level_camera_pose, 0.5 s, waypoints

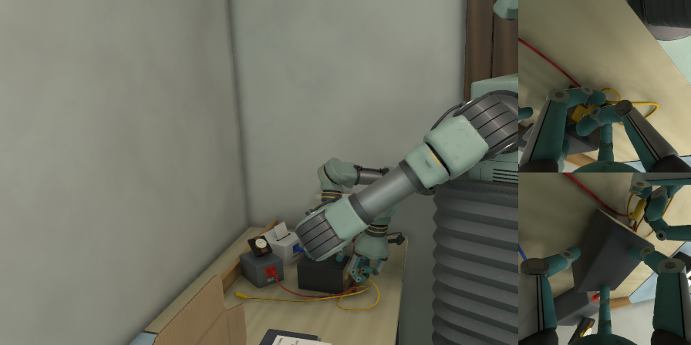R 151 544 1180, -17 91 -37, -39 -41 -83, 80, tips 0 -48 147, 42 24 147, -41 24 147. L 243 595 1110, -16 98 13, 76 20 -62, 15, tips 0 -28 100, 7 -3 131, -11 -2 131. Base. Camera 625, -2 24 97, 100 8 0
R538636545483591463461459417080t500500500i500500500m500500500 L561649528484598513576520438015t500500500i500500500m500500500 B500500500

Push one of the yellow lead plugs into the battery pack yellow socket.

R538636545483591463461459417082m497500500 L560649528484598513576520438000i495500497m505499498
